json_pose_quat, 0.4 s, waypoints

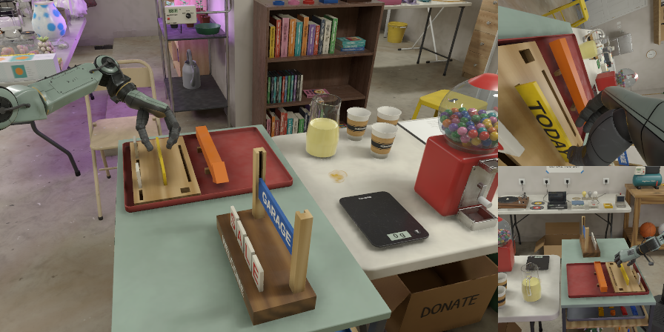R 556 -226 101, -46 -38 -80, 63 -78 0, 37, tips 20 28 148, 27 84 150, 6 84 150, -16 85 145. Base. Camera -287 -861 650, 79 33 -52, 39 -92 1
{"arm": {"position": [0.556, -0.226, 0.101], "rotation": [0.106, 0.894, 0.317, -0.297], "gripper": 0.037, "thumb": [0.020, 0.028, 0.148], "index": [0.027, 0.084, 0.150], "middle": [0.006, 0.084, 0.150], "ring": [-0.016, 0.085, 0.145]}, "base": [0.000, 0.000, 0.000]}

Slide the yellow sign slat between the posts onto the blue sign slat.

{"arm": {"position": [0.558, -0.225, 0.098], "rotation": [0.105, 0.895, 0.319, -0.292], "thumb": [0.020, 0.029, 0.148], "middle": [0.006, 0.083, 0.150]}}
